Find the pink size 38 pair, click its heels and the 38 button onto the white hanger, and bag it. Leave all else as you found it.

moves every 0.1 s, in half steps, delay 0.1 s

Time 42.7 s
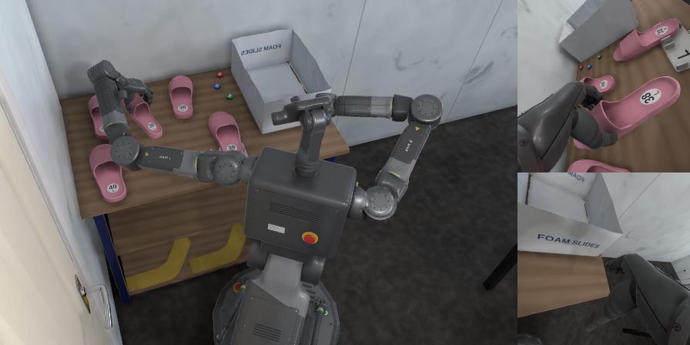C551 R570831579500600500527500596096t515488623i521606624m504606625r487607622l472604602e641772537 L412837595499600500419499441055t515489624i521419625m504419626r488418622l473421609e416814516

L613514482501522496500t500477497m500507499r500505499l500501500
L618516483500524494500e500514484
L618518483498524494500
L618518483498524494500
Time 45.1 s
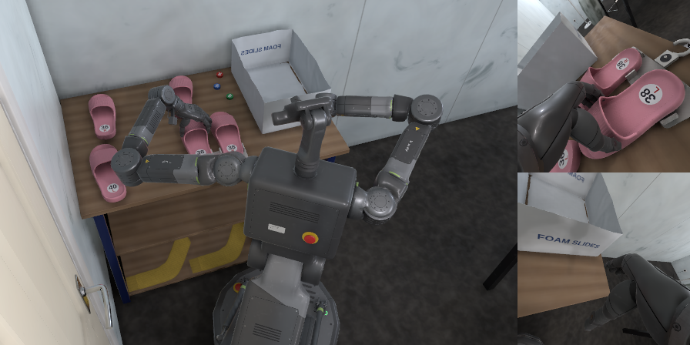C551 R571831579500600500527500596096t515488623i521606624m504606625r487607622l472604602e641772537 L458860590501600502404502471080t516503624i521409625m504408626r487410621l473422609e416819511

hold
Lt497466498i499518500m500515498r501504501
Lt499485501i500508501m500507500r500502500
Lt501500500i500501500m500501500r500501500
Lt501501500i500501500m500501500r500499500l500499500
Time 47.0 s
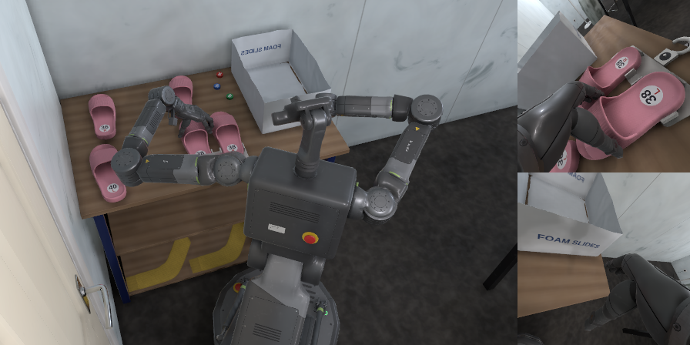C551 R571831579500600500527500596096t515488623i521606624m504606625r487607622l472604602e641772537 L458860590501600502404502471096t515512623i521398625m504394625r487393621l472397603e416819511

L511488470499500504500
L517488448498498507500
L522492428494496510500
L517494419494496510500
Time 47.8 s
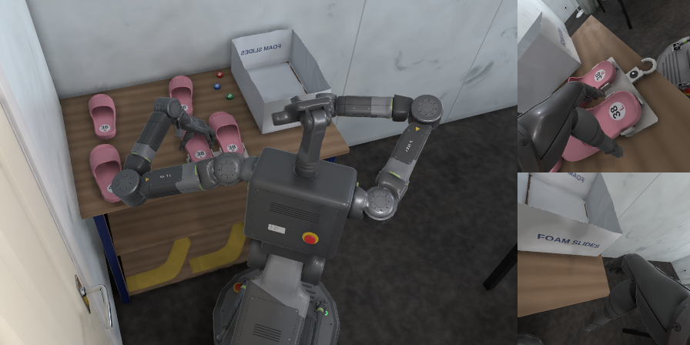C551 R571831578500600500527500596096t515488623i521606624m504606625r487607622l472604602e641772537 L458858566489599497406488468096t515512623i521398625m504394625r487393621l472396602e418829493

L465506456494500510500
L476512473496500507500
L488518485
L497522495
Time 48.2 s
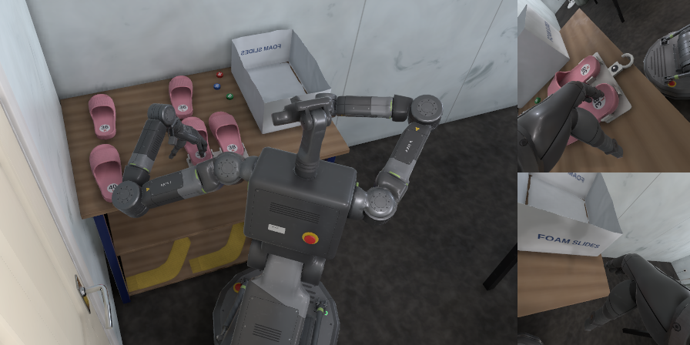C551 R570831578500600500527500596096t515488623i521606624m504606625r487607622l472604602e641772537 L452859560484599495407483469096t515512623i521398625m504393625r487393621l472396602e420831487

L499526498m500501501
L499532498
L498534499i500495499m500501503
L498532499i500494498
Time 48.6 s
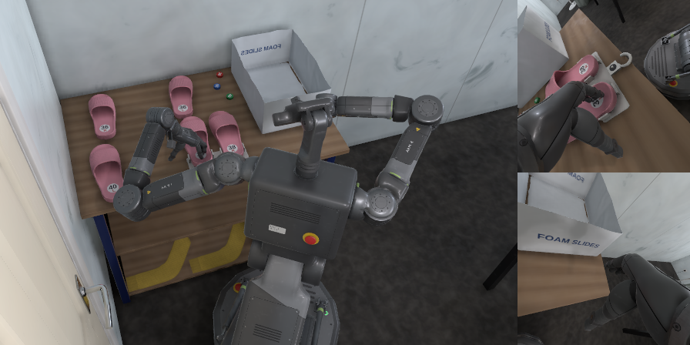C551 R571831578500600500526500596096t515488623i521606624m504606625r487607622l472604602e641772537 L453861559488599497406487468096t515512623i521398625m504394623r487393621l472396602e421833485

L501500504500500500500t500499500i500495498m501502503r500502500l500501501
Lm501503504
Li500499500
Li500502501
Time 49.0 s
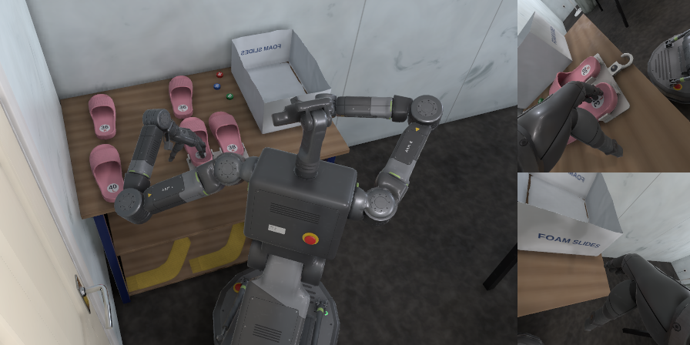C551 R570831579500600500527500596096t515488623i521606624m504606625r487607622l472604602e641772537 L452861560491600499406491468096t515511623i521393624m505395626r487395621l472397603e421834485

hold
R502500499 Lm499501500
L500502500m499501500
L500500500
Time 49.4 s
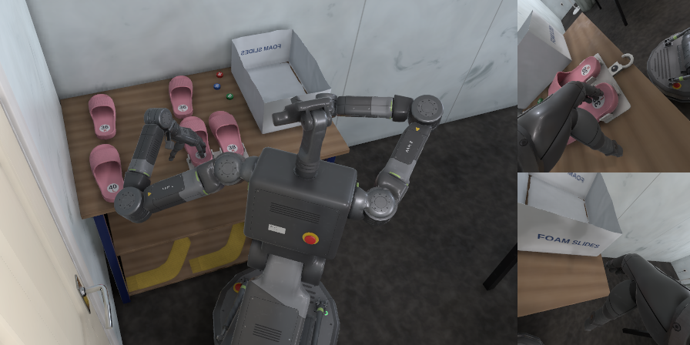C551 R571831578500600500527500596096t515488623i521606624m504606625r487607622l472604602e641772537 L453860560489599498406489468096t515511623i521395625m505395626r487395621l472397603e421834485

L500498500
L502492499m499502500
L502484499
L502468499
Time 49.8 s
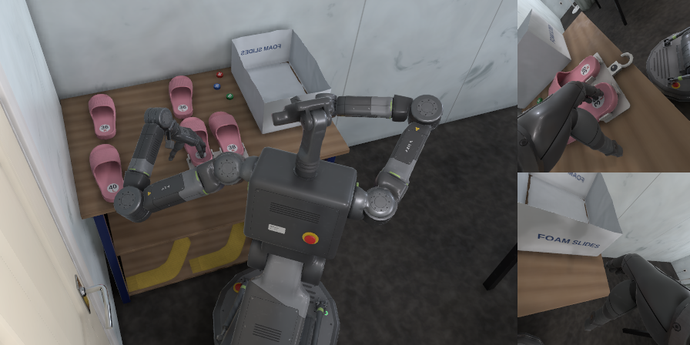C551 R570831578500600500527500596096t515488623i521606624m504606625r487607622l472604602e641772537 L452859560488599497406488468096t515511623i521395625m504396626r487395621l472397603e421833486

L502450499m500499499
L502432499499500498500
L502418499
L500408500500500494500e487472535
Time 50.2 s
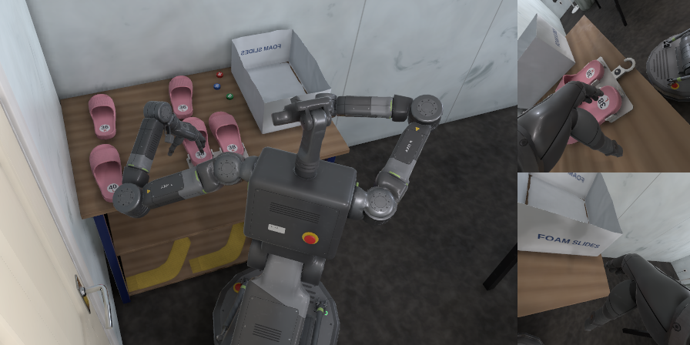C551 R570831578500600500526500596096t515488623i521606624m504606625r487607622l472604602e641772537 L452849560489599497406488468096t515511623i521395625m504396625r487395621l472397603e419831490

L500400500502500491500
L500402500501500489500
L501402498502500491500
L501414498500500492500
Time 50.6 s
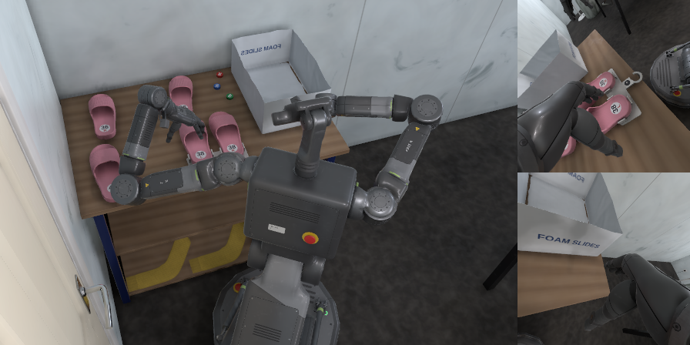C551 R570831578500600500527500596096t515488623i521606624m504606625r487607622l472604602e641772537 L452831560495600499405494468096t515511623i521395625m504396625r487395621l472397603e417826498

L502428499500500494500
L500456500
L500478500
L501494498
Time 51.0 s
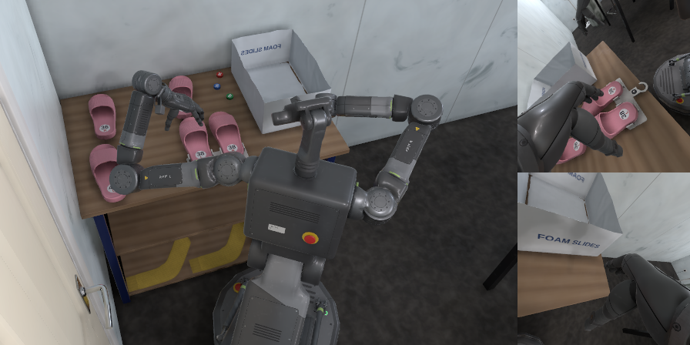C551 R571831579500600500527500596096t515488623i521606624m504606625r487607622l472604602e641772537 L452818560498600499405498468096t515511623i521395625m504396625r487395621l472397603e416822503

hold
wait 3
L502500499
hold
hold
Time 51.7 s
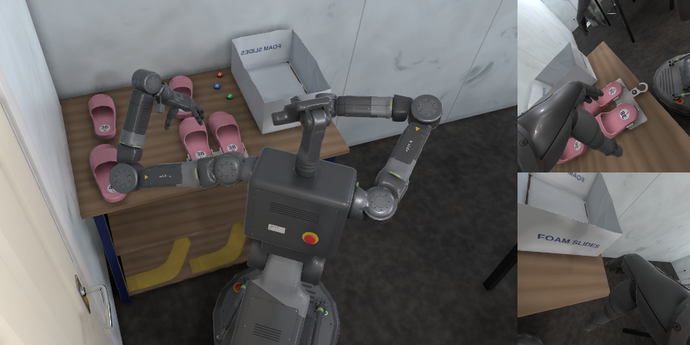C551 R570831578500600500527500596096t515488623i521606624m504606625r487607622l472604602e641772537 L452818560498600499405498468096t515511623i521395625m504396625r487395621l472397603e416822503

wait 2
B500500504
L500498500 B500499510
B501498517
B501497524
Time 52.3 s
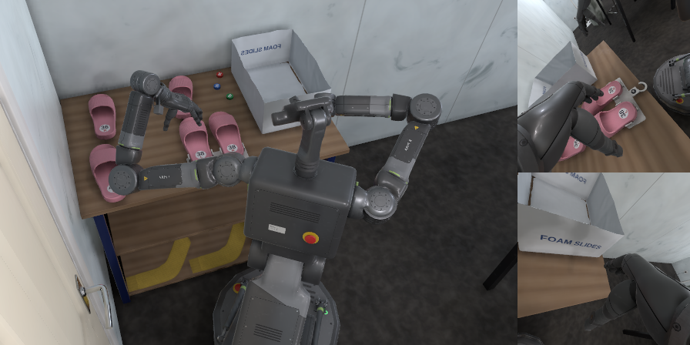C551 R567831579500600500523500597096t515488623i521606624m504606625r487607622l472604602e640772539 L450819557498600499406498465096t515511623i521395625m504396625r487395621l472397603e415822500

B501496530
B502495537
B502495543
B502494549
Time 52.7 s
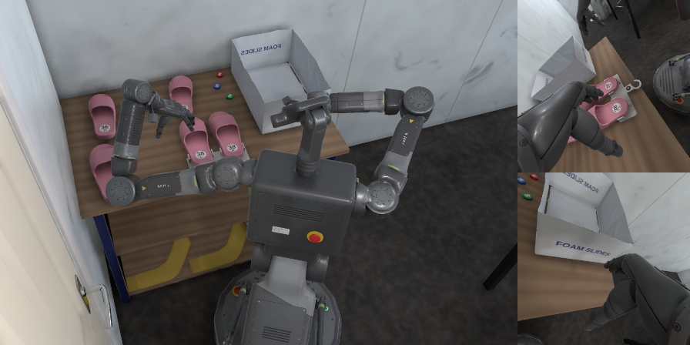C551 R558831581500600500512500599096t515488623i521606624m504606625r487607622l472604602e635772548 L443818546498600499411498455096t515511623i521395625m504396625r487395621l472397603e415822487

L502498499 B502493555
B503493561
B503493565
B504492571
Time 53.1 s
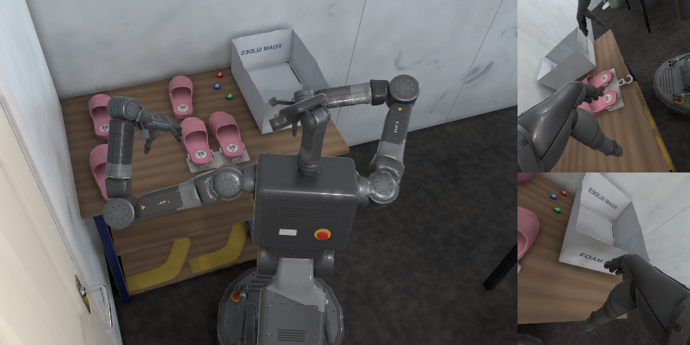C551 R541831582500600500495500600096t515488623i521606624m504606625r487607622l472604602e623772563 L435818527499600498420498440096t515511623i521395625m504396625r487395621l472397603e418822465

B504491574
B504490578
B504490581
B504490584
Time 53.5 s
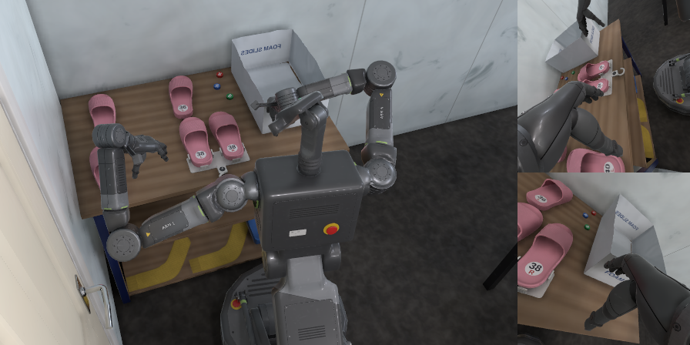C551 R521831579500600500473500596096t515488623i521606624m504606625r487607622l472604602e606772578 L430818502499600498436498424096t515511623i521395625m504396625r487395621l472397603e427822438

B504490587
B504490588
B505490588
B505489591
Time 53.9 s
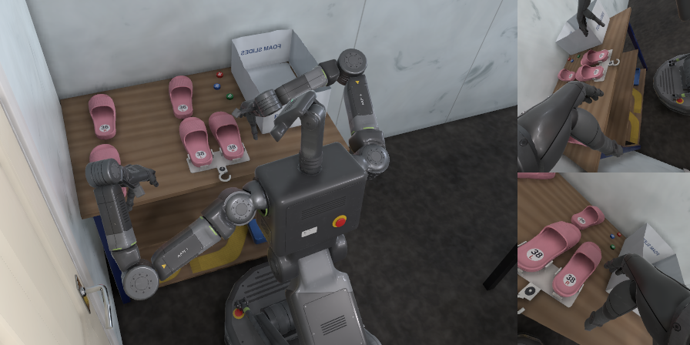C551 R500831570500600500449500586096t515488623i521606624m504606625r487607622l472604602e582772591 L430818473499600498457498410096t515511623i521395625m504396625r487395621l472397603e443822410

B505489592
B504489590
B504490588
B504490586
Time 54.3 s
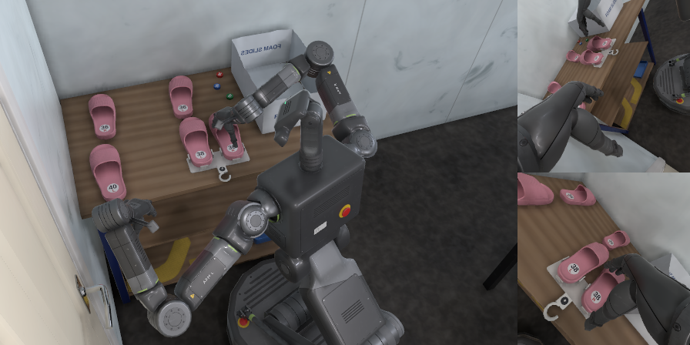C551 R483831558500600500431500573096t515488623i521606624m504606625r487607622l472604602e555772597 L438818448500600498478498402096t515511623i521395625m504396625r487395621l472397603e467822387

B504490585
B504490583
B504491579
B504491576
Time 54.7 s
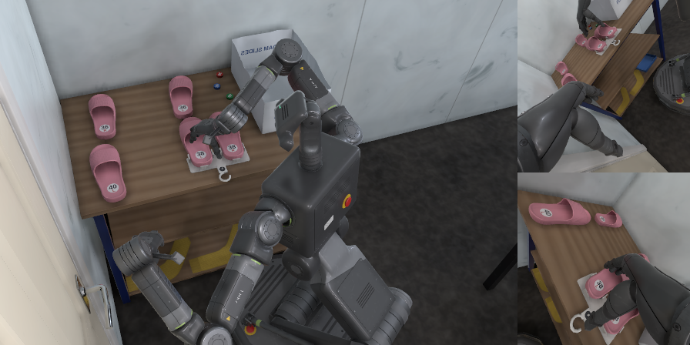C551 R469831542500600500416500554096t515488623i521606624m504606625r487607622l472604602e530772596 L451818423500600498502498400096t515511623i521395625m504396625r487395621l472397603e494822371

B504491572
B503492569
B503493564
B503493557
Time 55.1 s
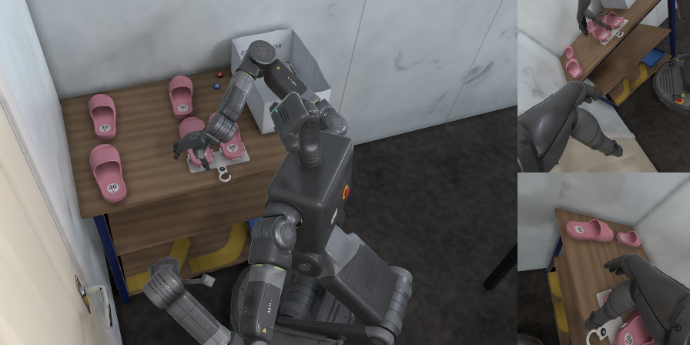C551 R460831526500600500407500537096t515488623i521606624m504606625r487607622l472604602e509772591 L466818406501600498521498402096t515511623i521395625m504396625r487395621l472397603e518822364

B503493553
B502494546
B501495540
B501496534
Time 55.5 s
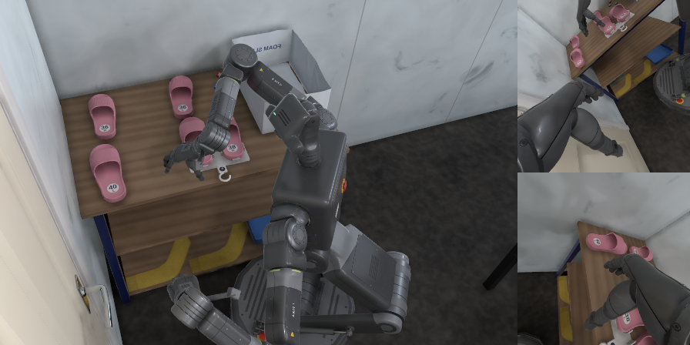C551 R456831513500600500403500522096t515488623i521606624m504606625r487607622l472604602e496772586 L479818395501600498536498407096t515511623i521395625m504396625r487395621l472397603e536822362

B501497527
B501498520
B501498514
B501499507
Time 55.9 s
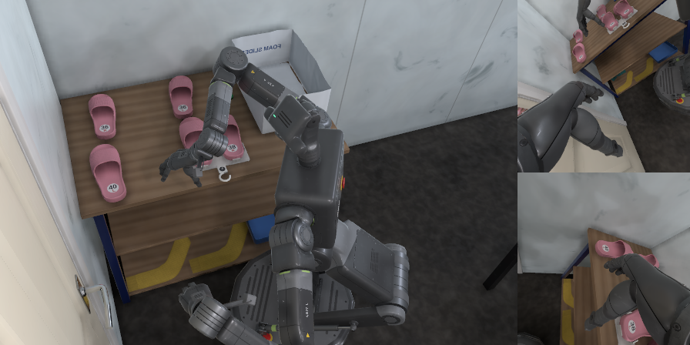C551 R455831508500600500401500517096t515488623i521606624m504606625r487607622l472604602e490772582 L484819392501600498541498409096t515511623i521395625m504396625r487395621l472397603e545822361

hold
hold
hold
R502500516501504502500t500501500i500499500m500499500r500499500l500499500
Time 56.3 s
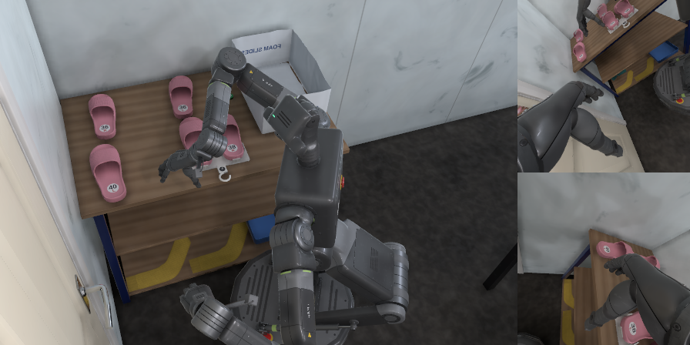C551 R454831508500600500401500517096t515488623i521606624m504606625r487607622l472604602e489772582 L484819392501600498541498409096t515511623i521395625m504396625r487395621l472397603e545822361

R506502536501510504500t500506501i500494501m500493500r500493500l500495503
R509506564502518506500t500511501i500489501m500488500r500488500l500492504
R511510586504524507500t500515501i500486501m500488500r500488500
R514512604505530509500t500513500i500488500m500488500r500488500l501493503
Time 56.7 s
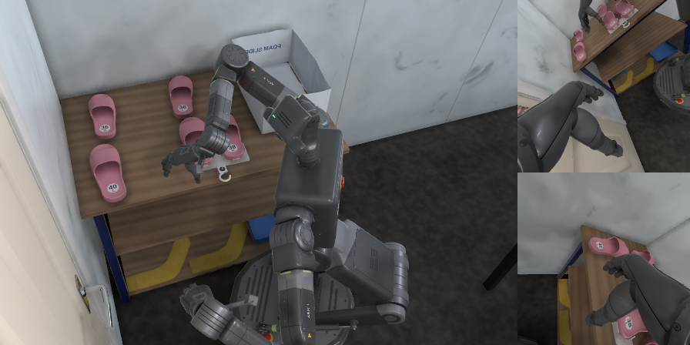C551 R456833521496600502405495530077t515501624i521592626m504594625r488594622l472597606e493772589 L484818392501600498541498409096t515511623i521395625m504396625r487395621l472397603e545822361

R513512610505532509500t500512500i500489500m500488500r500488500l501494503
R516514612505532509500t500513500i500489500m500488500r500488500l500490503
R514514612506532509500t500514500i500488500m500488500r500488500l500486502
R514514614507532511500t500512500i500488500m500488500r500488500
